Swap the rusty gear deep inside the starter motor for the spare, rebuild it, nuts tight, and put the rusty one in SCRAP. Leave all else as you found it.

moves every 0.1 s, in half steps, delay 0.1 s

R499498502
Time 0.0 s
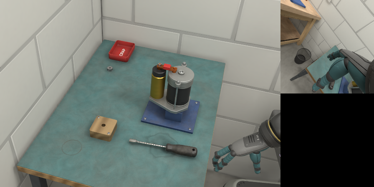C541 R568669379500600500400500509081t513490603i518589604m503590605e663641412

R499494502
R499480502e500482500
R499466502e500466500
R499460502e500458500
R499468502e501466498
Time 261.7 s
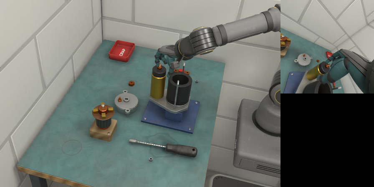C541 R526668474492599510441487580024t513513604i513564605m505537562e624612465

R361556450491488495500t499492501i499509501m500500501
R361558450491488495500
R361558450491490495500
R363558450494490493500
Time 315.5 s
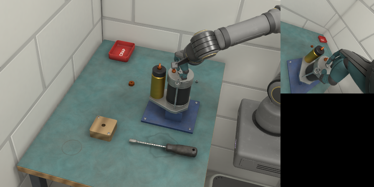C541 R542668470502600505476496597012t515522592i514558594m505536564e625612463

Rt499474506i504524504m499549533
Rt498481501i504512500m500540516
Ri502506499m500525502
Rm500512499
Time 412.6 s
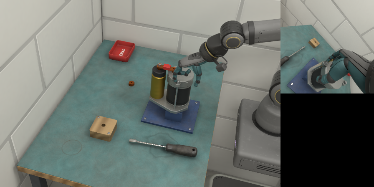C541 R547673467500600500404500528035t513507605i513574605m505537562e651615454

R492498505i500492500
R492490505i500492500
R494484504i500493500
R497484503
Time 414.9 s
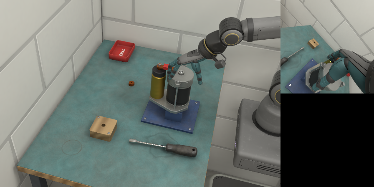C541 R546671467500600500404500528081t513489603i518587605m503589606e649615455

R480466525500492500500t500516501i500489500m500489500
R459460551500480500500i500488500m500488500
R441462576500472500500t500511500i500489500m500487500
R425472598500464500500t500511500i500488500m500488500
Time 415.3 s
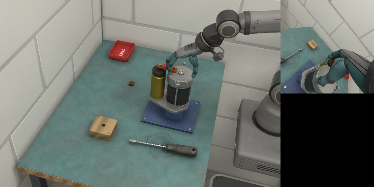C541 R543666471500600500403500523060t513504604i518575605m503579605e647614457

R416486609500460500500t500512500i500488500m500488500
R417508608502460501500t500511500i500489500m500488500
R423532603502462501500t500503500i500495500m500493500
R428560595501464503500t500502500i500496500m500495500
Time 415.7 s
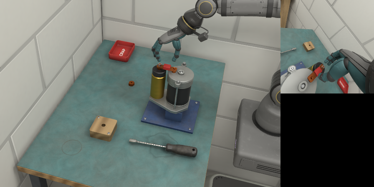C541 R530664487501600499400501502034t513517605i518562606m503564605e633611466

R435582589501468503500t500499500m500499500
R440600580501470503500t501513497i500490498m500496499
R444610575502472501500t500501500i500499500m500498500
R446616569500474500500t500508498i500495499m500496499
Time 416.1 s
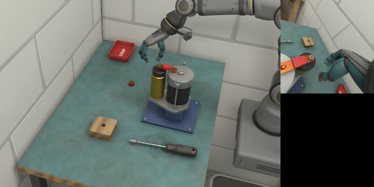C541 R520676500500600500401500484024t513521604i518556605m503560605e617614474

R449618568500474500500t499497501i500504501m500500501
R449620566499474502500
R450620565501474503500
R453618563501476503500
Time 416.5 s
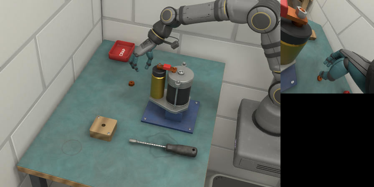C541 R512695511501600500404501470025t513521604i518558605m503559606e602621484

R455614558499478502500t500499500
R466598545500484500500
R479578528
R491548514
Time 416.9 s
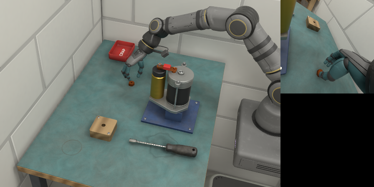C541 R505712520501600500408500460027t513520604i518559606m503560606e590634495

R495524507501498503500
hold
hold
R500500500500500500500
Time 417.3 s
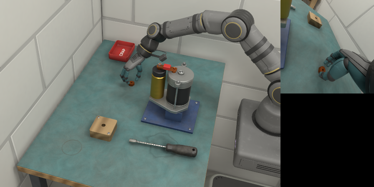C541 R504716521500600500409500459027t513520604i518559606m503560606e588638497

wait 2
R499514504
R498528506
R497528507
hold
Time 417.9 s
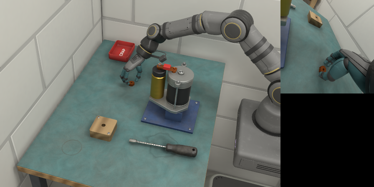C541 R504718521500600500409500459027t513520604i518559606m503560606e588639498

hold
hold
R500500500m500500499
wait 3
R501500498
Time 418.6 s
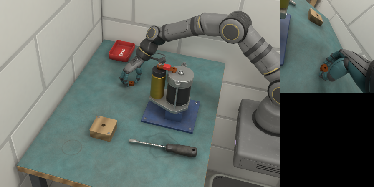C541 R504720521500600500409500459027t513520604i518559606m503559605e587640499

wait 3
Rt500502500i500497499m500498500
Rt500505500i500494500m500496500
Ri500495500
Rt500504500i500496500m500496500
Rt500499500i500499500m500496501
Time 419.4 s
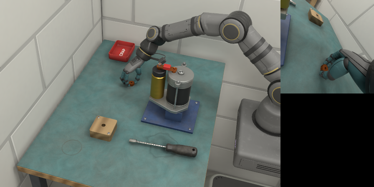C541 R504720521500600500409500459020t513523605i518555606m503556605e587640498

Rt500501500i500499500m500500501
Rt501506499i500495499m500500499
Rt501512497i499492498m500499499
Rt501513496m500497498
Ri499491498m500496499
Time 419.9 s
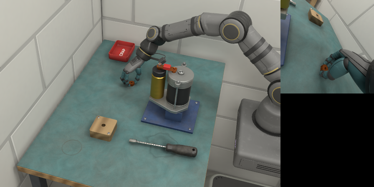C541 R504720521500600500409500459019t513523605i518554606m503556605e587640498

Rt501511497i500491497
hold
Rt501512497
hold
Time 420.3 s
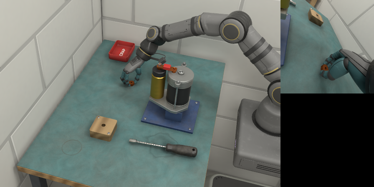C541 R504720521500600500409500459017t512524604i518553605m503555605e587640498

hold
R499474502t502513496m501496498
R498450506500504500500i499491497
R496436522501514503500t502514496
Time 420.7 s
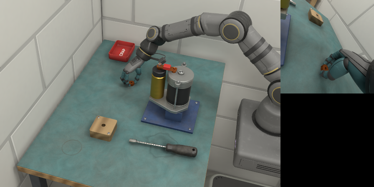C541 R504720521500600500409500459017t512524604i518553605m503555605e587640498

R493442540502528507500
R490460556501540509500
R487476568503546510500
R486486572503550510500
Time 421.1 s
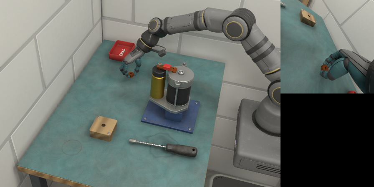C541 R503711526498600501405498469017t512524604i518553605m504555605e589637497

R485490573502550511500
R485492573502552511500
R485492573504552512500
R485492573504552512500
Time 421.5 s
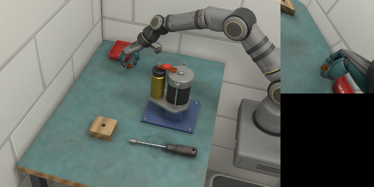C541 R500709537493600503400493496017t512524604i518553605m504555605e589637497

R486492572504550512500
R486492572504550512500
R486492572505552510500
R485492573505552510500
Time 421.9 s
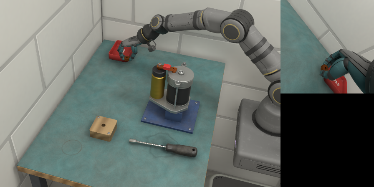C541 R498708549488599507403487523017t512524604i518553605m504555605e587639497

R485492573503552510500
R485492573504552512500t503514496
R483492573504550512500
R484494571504550512500
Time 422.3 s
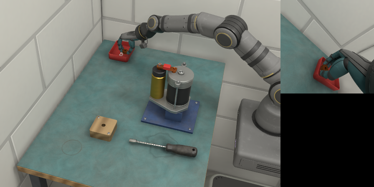C541 R496707560486598512414482548017t512524604i518553605m504555605e582644494

R483496568504550512500
R485508556503542510500
R486520542503532508500
R491520524502520505500
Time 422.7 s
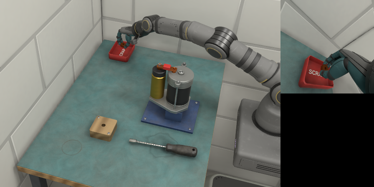C541 R493707571484597517431476569017t513524604i518553605m504555604e576654493

hold
hold
hold
R502500501
